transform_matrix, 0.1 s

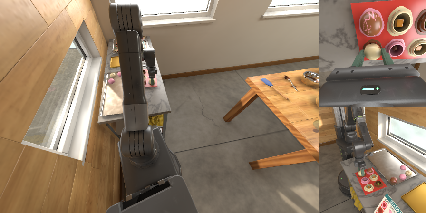R 578 -227 44, 0 0 -100, 97 -23 0, 50. Base. Camera -101 -28 692, 52 -21 -83, -37 -93 0
matrix: 0.228 0.974 -0.004 0.578 0.974 -0.228 0.001 -0.227 0.000 -0.004 -1.000 0.044; gripper: 0.050
base: 0.000 0.000 0.000

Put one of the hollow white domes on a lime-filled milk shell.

matrix: 0.228 0.974 -0.003 0.578 0.974 -0.228 0.000 -0.226 -0.001 -0.003 -1.000 0.045; gripper: 0.062
